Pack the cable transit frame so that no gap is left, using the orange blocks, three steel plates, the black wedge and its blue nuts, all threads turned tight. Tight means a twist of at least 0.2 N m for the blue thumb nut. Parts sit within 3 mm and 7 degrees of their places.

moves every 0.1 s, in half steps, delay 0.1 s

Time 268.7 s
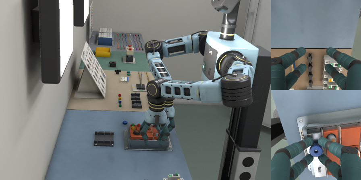C522 R546695617500600500401500487008t519488631i519512631m481513631r481488631e532615688 L529670550500600500600500506037t519527631i519474631m481473631r481526631e587596503

R502498502500366498500
R500498502500366500500t500504500m500495500r500505500
R502500502500378500500t500504500i500495500m500495500r500505500
R502498502500400500500t500504500m500498500r500501500
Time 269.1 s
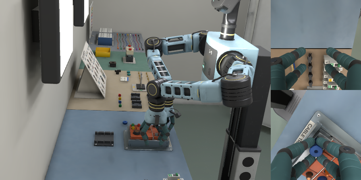C522 R546695617500600500431500428001t519491631i519508631m481508631r481491631e531612687 L529670550500600500600500506037t519527631i519474631m481473631r481526631e587596503

R502500502500462500500t500502499i500495498m500495498r500505498
R502498502500528500500t500507496i500488494m500488494r500513494
R502500502500586500500t500511495i500482491m500482491r500518491
R502498502500618500500t500510496i500485493m500485493r500516493
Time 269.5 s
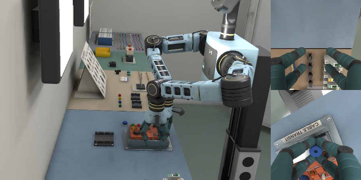C522 R546695617500600500458500409000t519493631i519506631m481506631r481494631e531610686 L529670550500600500600500506037t519527631i519474631m481473631r481526631e587596503

R502500502500632500500t500510496i500484492m500483492r500516492
R502500502500636500500t500511494i500482490m500482490r500518490
R502500502500638502500t500512494m500480490r500519490
R502498502500638502500
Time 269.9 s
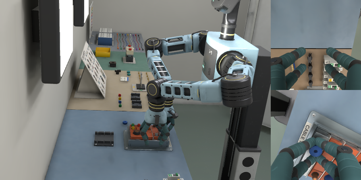C522 R546695617500600500409500459000t519494630i519505631m481506631r481495631e531614688 L529670550500600500600500506037t519527631i519474631m481473631r481526631e587596503

R502498502500638502500
R502500502500638500500m500481489
R502500502500638500500
R504500502500638502500e511538511
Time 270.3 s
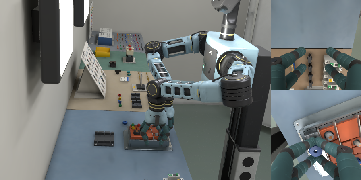C522 R546695617500600500407500537000t519494630i519505631m481506631r481495631e533618689 L529670550500600500600500506037t519527631i519474631m481473631r481526631e587596503

R502500502500638502500
R504500502500638502500
R502498502500638500500
R502498502500638500500
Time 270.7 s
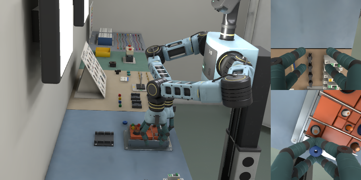C522 R546695617500600500471500596000t519494630i519505631m481506631r481495631e535626692 L529670550500600500600500506037t519527631i519474631m481473631r481526631e587597503

R502500502500640500500
R502500502500640502500
R502500502500638502500
R502500502500638502500
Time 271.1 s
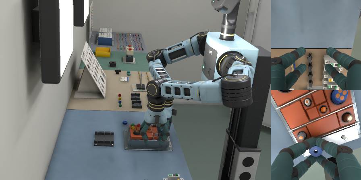C522 R546695617500600500541500591000t519494630i519505631m481506631r481495631e537630693 L529670550500600500600500506037t519527631i519474631m481473631r481526631e587597503

R502498502500638500500
R502498502500638500500
R502500502500638500500
R502500502500638500500
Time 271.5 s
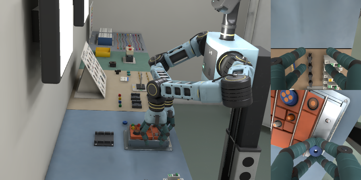C522 R546695617500600500594500534000t519494630i519505631m481506631r481495631e541637694 L529670550500600500600500506037t519527631i519474631m481473631r481526631e587597503

R502500502500638500500
R502498502500638500500
R502498502500638500500
R504498502500636500500
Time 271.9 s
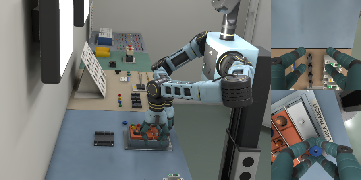C522 R546695617501600500585499447000t519494630i519505631m481506631r481495631e547645694 L529670550500600500600500506037t519527631i519474631m481473631r481526631e587597503

R504500502502626500500
R502500502502608500500
R502500502500572502500
R502498502500536502500
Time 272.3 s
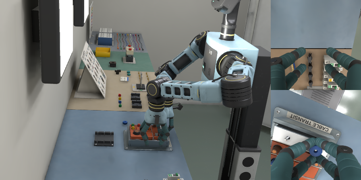C522 R546695617501600500537500407000t519494630i519505631m481506631r481495631e551650693 L529670550500600500600500506037t519527631i519474631m481473631r481526631e587597503

Rt500510495i500484491m500483491r500516491
Rt500508496i500487493m500486493r500513493
hold
hold
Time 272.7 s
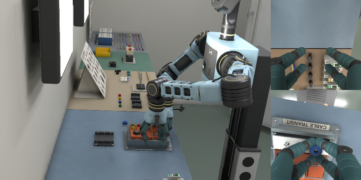C522 R546695617500600500521500402000t519494630i519505631m481506631r481495631e553651693 L529670550500600500600500506037t519527631i519474631m481473631r481526631e587597503

R502500502500486500500t500507497i500489494m500488494r500511494
R502500504500470500500t500502499i500496497m500495497r500504497
R502500504500446500500t500496500i500504499m500503499r500496499
R502500502500424500500t500494501i500507500m500506500r500493500
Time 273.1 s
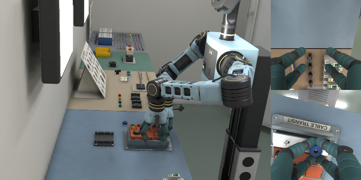C522 R546695617500600500531500405000t519494630i519506631m481506631r481494631e552650693 L529670550500600500600500506037t519527631i519474631m481473631r481526631e587597503

R502500502500400500500
R502500502500382500500
R502498502500370500500
R502498502500366498500
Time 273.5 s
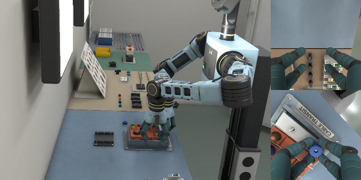C522 R546695617500600500578500438008t519488631i519512631m481512631r481488631e548646693 L529670550500600500600500506037t519527631i519474631m481473631r481526631e587597503

R502498502500364498500
R502500502500366498500
R502498502498366500500
R502498502498364500500
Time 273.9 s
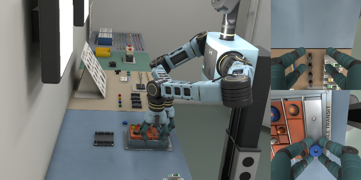C522 R546695617500600501599500512008t519488631i519512631m481512631r481488631e542639693 L529670550500600500600500506037t519527631i519474631m481473631r481526631e587597503

R502498502500364500500
R502498502500364500500
R502500502500366500500
R502500502500366500500
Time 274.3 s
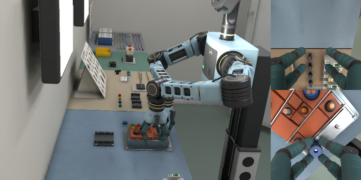C522 R546695617500600500562500579008t519488631i519512631m481512631r481488631e538633693 L529670550500600500600500506037t519527631i519474631m481473631r481526631e587597503

R502500502500364498500
R502498502500364498500
R502498504500364500500
R502498502500364500500
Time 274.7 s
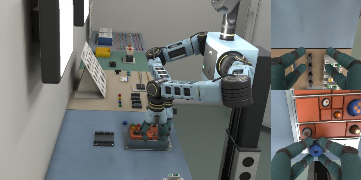C522 R546695617500600501488499599008t519488631i519512631m481512631r481488631e535627691 L529670550500600500600500506037t519527631i519474631m481473631r481526631e587597503

R502498502498364500500
R502498502500366498500
R502500502500366500500
R502498502500366500500
